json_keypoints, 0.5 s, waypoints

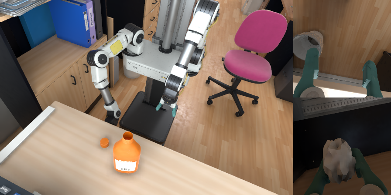R 580 -91 581, 91 15 -40, -18 98 -3, 26. L 370 157 801, 0 0 -100, 0 100 0, 72. Camera 964 212 1512, -65 -18 -73, -38 92 11
{"right": {"points": [471.2, -109.5, 628.9, 583.9, -113.9, 581.9, 575.8, -69.0, 580.6]}, "left": {"points": [370.5, 156.5, 921.4, 370.4, 202.6, 801.4, 370.4, 110.6, 801.3]}}

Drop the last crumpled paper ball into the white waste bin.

{"right": {"points": [559.9, -110.3, 577.8, 674.5, -115.9, 536.4, 668.2, -72.7, 536.3]}, "left": {"points": [370.7, 156.5, 921.3, 370.6, 202.5, 801.3, 370.6, 110.5, 801.3]}}
